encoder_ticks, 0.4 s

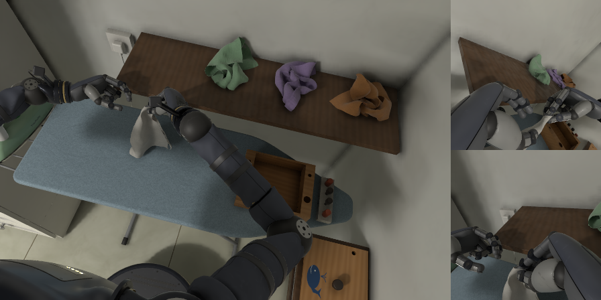R joints 49 34 -58 105 45 -47 72, 566 10 1133, -1 71 -71, 100 8 6, 0, tips 15 42 125, 23 49 125, 5 48 126, -10 43 56, -22 42 51. L joints 44 46 -56 86 137 -36 -2, 568 94 1134, -25 -93 -26, -96 26 -2, 25, tips 15 -27 124, 24 -67 125, 7 -67 126, -10 -41 66, -21 -40 60. Torso joints 867. Base. Camera 120 -253 1833, 47 5 -88, 22 -97 7
2610,2436,1388,3248,2565,1516,2871,0,15,42,125,23,49,125,5,48,126,-10,43,56,-22,42,51,2545,2573,1416,3025,3604,1637,2029,25,15,-27,124,24,-67,125,7,-67,126,-10,-41,66,-21,-40,60,867,0,0,2048

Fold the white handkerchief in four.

2641,2460,1389,3295,2611,1467,2856,0,18,67,114,20,36,120,5,35,119,-10,43,55,-21,41,51,2528,2628,1423,3068,3596,1627,2029,25,15,-27,124,24,-67,125,7,-67,126,-10,-40,65,-21,-40,59,867,0,0,2048
